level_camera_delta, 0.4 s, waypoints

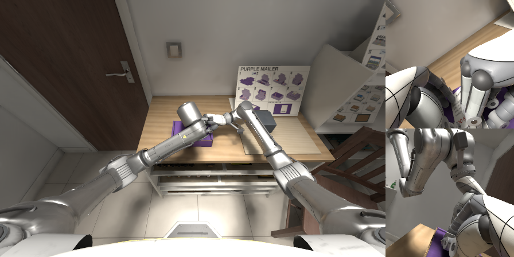R 30 563 440, -67 70 -23, -73 -68 3, 0, tips 18 46 132, 18 56 133, 7 48 68, -11 47 60. L -13 559 482, -1 100 2, 12 2 -99, 36, tips 14 -25 134, 25 -77 135, 6 -77 135, -11 -77 131. Base. Head 0 50. Camera 1471, 0 77 64, 100 0 0

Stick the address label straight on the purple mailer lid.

R500500500t502531483i508465475m500500500r500500500 L500514500500499500499t500500500i500500500m500500500r500500500 B500500500 E501500
